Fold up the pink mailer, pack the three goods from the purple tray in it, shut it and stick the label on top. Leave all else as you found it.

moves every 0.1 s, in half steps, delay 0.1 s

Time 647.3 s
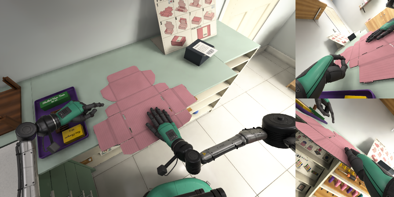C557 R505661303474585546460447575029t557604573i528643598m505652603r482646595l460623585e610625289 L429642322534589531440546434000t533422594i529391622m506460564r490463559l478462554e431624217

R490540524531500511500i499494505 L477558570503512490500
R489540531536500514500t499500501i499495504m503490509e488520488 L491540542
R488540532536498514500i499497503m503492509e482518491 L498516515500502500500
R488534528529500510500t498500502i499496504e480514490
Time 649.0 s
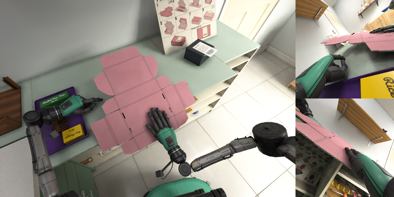C557 R501665310459554573474416548029t555604574i526643597m504653602r483645597l460623586e605632284 L427649329539587530439549438000t533422594i529391622m506460564r490463559l478462554e435622233

Rm504491509l500500499 L503504507
Rt499499502 L523506516499506497500
Ri500497503m505492508 L543506526499512497500
Rt498499503r500499502 L554506530499516497500
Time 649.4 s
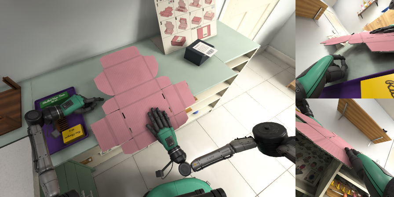C557 R501665310459554573474416548029t555604574i527643597m504653602r482645597l460623585e605632284 L431649331540587529437550440000t533422594i529391622m506460564r490463559l478462554e437623236

L556506531499516495500
Rr500498502l500500501 L556506531499514495500
R500516512t499499502 L553506529499514497500
R501514505484500488500m504492509r500497503 L533506520
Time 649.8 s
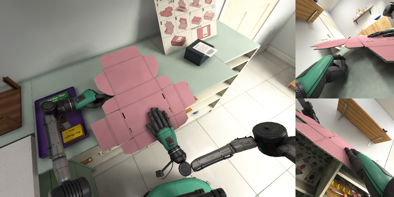C557 R501665310459554573474416548029t555604575i527643597m504653602r482645597l460623585e605632284 L443650337546586524432551447000t533422594i529391622m506460564r490463559l478462554e442622244

R504510500474500485500r500499501
R507506497464500478500i500497504m504492508r500498502
R507502492455500473500e516478516
R509496489447500471500e511472521
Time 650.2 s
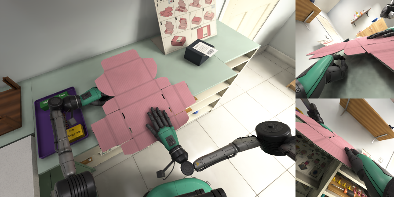C557 R503664307465568564467427560030t556604575i527644596m505654602r483645597l460623585e609629286 L446650338547585523431551449000t533422594i529391622m506460564r490463559l478462554e443622245

R509492489443498471500t498500502i500497503e507470520
R509492489443498471500i500496504e500470519 Li500499499
R507494488447498471500t499501500i500495505m504490511
R503498490454498475500t501501498r499496505
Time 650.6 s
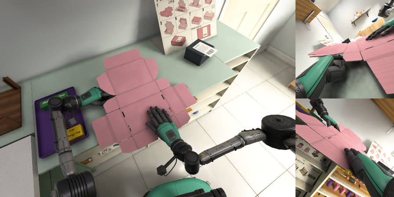C557 R506659303478590539457456579032t554603577i527645595m505656598r483647595l460623585e609624290 L446650338547585523431551449000t533422594i529392622m506460564r490463559l478462554e443622245

R502506497461498479500t499501498i499494507 Li500498499
R500514500472496485500t497502499m504487514r499495506
Rt502500499i500493507m504486515
R501522503t502499500i500493507r500494506 Li501497499
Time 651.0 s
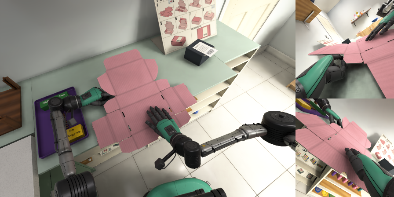C557 R506656301485595526455470584031t553605575i526645595m504657598r482647596l460623585e608622291 L446650338547585523431551449000t533422594i528391622m506460564r490463559l478462554e443622245

Rm505485515
Ri500493507m505485515r500494506 L501496503499502497500i501497499
Ri500493508m505485515 L509480505499512497500
Ri500494507m505484515r501494506 L518464509498522499500
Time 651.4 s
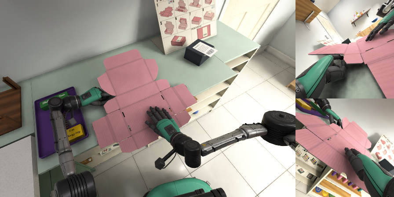C557 R506656301485595526454470584030t555604575i526643597m504655600r482645597l460623585e608622291 L446650338548585522431552450000t533422594i529390621m506460564r490463559l478462554e443620247

Rm506484516 L522458499497520501500
Ri501494506r501494507 L521460485499514502500
R501524498485498491500m506485515r501494507 L517468471501508505500
Rm505485514r500495506 L519472465502504508500
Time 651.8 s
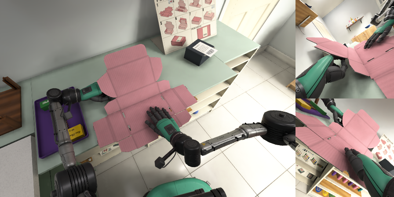C557 R506656302485595526454470584029t555604575i527642598m504654602r483644598l460623585e608622291 L451641336550585515425551459000t533422594i528390621m506460564r490463559l478462554e443619247

Ri500495505m505486513r500496505 L520476458500502516500e471518448
R500526500488498493500i500496505m505485514r500496504 L524480456497502524500e467510445
R498534503498498499500m505486513 L526490457495500527500e469506447
R498542508510496503500 L526500457495498527500i500501500
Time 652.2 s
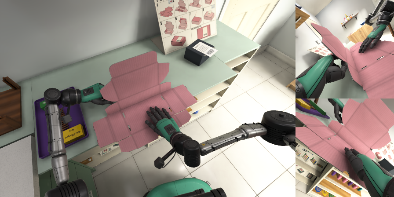C557 R506657302484594529456466583029t555604575i527643598m505653602r483644598l460623585e608623290 L456636326534593513417537459000t532422594i529388621m506460564r490463559l478462554e436622236

R499536506504496500500i499495505m505486513 L525506459495498527500i500502501
Rr500497503 L521514461494500526500
L518526466491500523500
R500522500488498493500i499496504m505486512 L514530473490500520500
